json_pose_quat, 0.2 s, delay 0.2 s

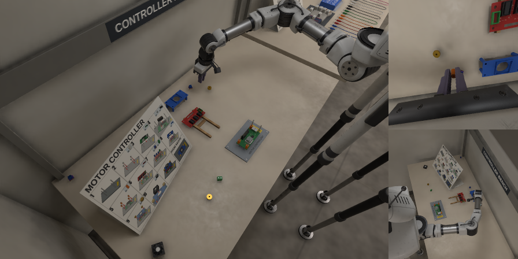R 806 202 89, 11 1 -99, -5 100 0, 11. Base. Camera 302 909 900, 34 -45 -83, -78 -63 2
{"arm": {"position": [0.806, 0.202, 0.089], "rotation": [0.056, -0.026, 0.998, 0.003], "gripper": 0.011}, "base": [0.000, 0.000, 0.000]}

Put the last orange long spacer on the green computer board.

{"arm": {"position": [0.709, 0.215, 0.105], "rotation": [0.051, -0.017, 0.999, 0.006], "gripper": 0.000}}
